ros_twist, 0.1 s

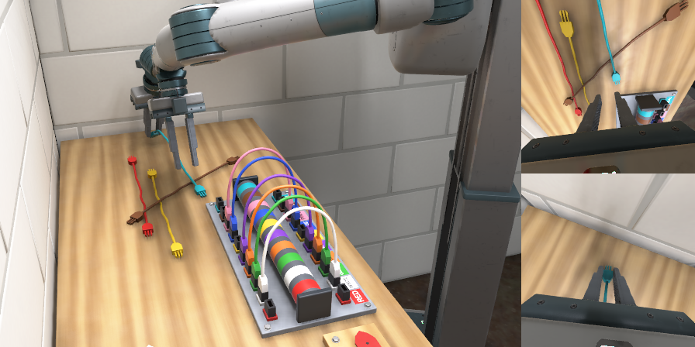R 795 -215 39, 23 -29 -93, -79 -62 1, 23. L 603 92 95, -19 30 -94, -86 -50 1, 32. Base. Camera 230 1283 710, 14 -88 -46, -99 -15 -1

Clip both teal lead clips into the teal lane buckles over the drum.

right_twist: {linear: {x: -0.011, y: 0.009, z: 0.008}, angular: {x: 0.34, y: 0.26, z: 0.00}}
right_gripper: {position: 0.000}
left_twist: {linear: {x: -0.039, y: -0.049, z: -0.076}, angular: {x: 0.40, y: 0.30, z: 0.27}}
left_gripper: {position: 0.032}
cmd_vel: {linear: {x: 0.000, y: 0.000}, angular: {z: 0.00}}
